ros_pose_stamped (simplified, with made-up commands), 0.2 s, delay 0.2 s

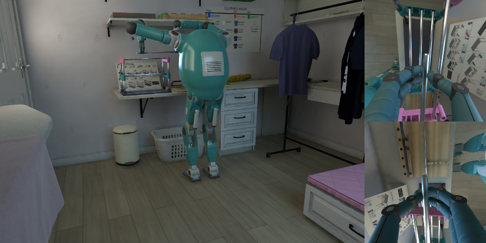R 345 100 1113, 14 1 -99, -99 -1 -14, 5, tips 0 -11 145, 12 11 146, -12 12 146. L 343 425 1111, 14 -1 -99, 99 1 14, 5, tips 0 11 144, 12 -11 146, -12 -12 146. Base. Camera -1999 881 1067, 92 -32 -24, -34 -94 -2
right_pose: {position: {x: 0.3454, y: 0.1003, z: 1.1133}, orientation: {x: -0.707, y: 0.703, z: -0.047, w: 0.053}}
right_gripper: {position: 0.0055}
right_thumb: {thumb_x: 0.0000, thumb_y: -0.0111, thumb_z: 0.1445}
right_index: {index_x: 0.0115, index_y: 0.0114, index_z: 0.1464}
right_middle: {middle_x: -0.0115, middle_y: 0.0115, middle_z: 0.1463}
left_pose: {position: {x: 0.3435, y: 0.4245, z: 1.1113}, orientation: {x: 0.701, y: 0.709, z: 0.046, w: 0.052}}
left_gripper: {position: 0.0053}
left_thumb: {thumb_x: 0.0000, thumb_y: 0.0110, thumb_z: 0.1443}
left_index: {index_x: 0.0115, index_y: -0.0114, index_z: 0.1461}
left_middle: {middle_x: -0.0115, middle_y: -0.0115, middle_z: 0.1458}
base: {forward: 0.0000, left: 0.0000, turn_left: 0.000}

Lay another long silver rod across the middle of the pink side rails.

right_pose: {position: {x: 0.3462, y: 0.2046, z: 1.1083}, orientation: {x: -0.707, y: 0.703, z: -0.045, w: 0.058}}
right_gripper: {position: 0.0000}
right_thumb: {thumb_x: 0.0000, thumb_y: 0.0138, thumb_z: 0.1300}
right_index: {index_x: 0.0115, index_y: -0.0097, index_z: 0.1363}
right_middle: {middle_x: -0.0115, middle_y: -0.0088, middle_z: 0.1368}
left_pose: {position: {x: 0.3419, y: 0.5283, z: 1.1054}, orientation: {x: 0.701, y: 0.710, z: 0.048, w: 0.049}}
left_gripper: {position: 0.0000}
left_thumb: {thumb_x: 0.0000, thumb_y: -0.0132, thumb_z: 0.1304}
left_index: {index_x: 0.0115, index_y: 0.0095, index_z: 0.1361}
left_middle: {middle_x: -0.0115, middle_y: 0.0083, middle_z: 0.1359}
base: {forward: -0.0002, left: 0.0002, turn_left: 0.000}
